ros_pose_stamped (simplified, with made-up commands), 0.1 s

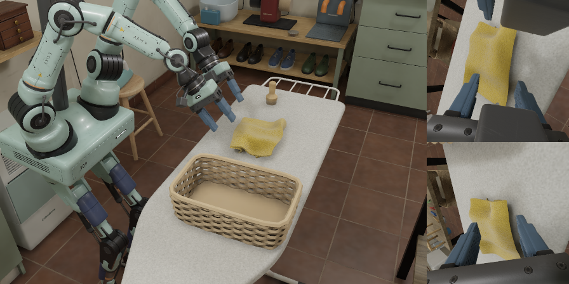R 470 42 980, 60 8 -79, -78 -14 -61, 58. L 449 151 982, 63 -22 -74, -77 -17 -61, 58. Camera 900 -891 1632, -36 73 -58, 90 43 -2
right_pose: {position: {x: 0.4697, y: 0.0423, z: 0.9799}, orientation: {x: -0.725, y: 0.610, z: -0.217, w: 0.236}}
right_gripper: {position: 0.0580}
left_pose: {position: {x: 0.4492, y: 0.1513, z: 0.9815}, orientation: {x: -0.690, y: 0.629, z: -0.328, w: 0.142}}
left_gripper: {position: 0.0580}

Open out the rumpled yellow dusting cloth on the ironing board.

right_pose: {position: {x: 0.4811, y: 0.0457, z: 0.9528}, orientation: {x: -0.729, y: 0.602, z: -0.218, w: 0.240}}
right_gripper: {position: 0.0550}
left_pose: {position: {x: 0.4596, y: 0.1540, z: 0.9555}, orientation: {x: -0.685, y: 0.632, z: -0.329, w: 0.147}}
left_gripper: {position: 0.0550}
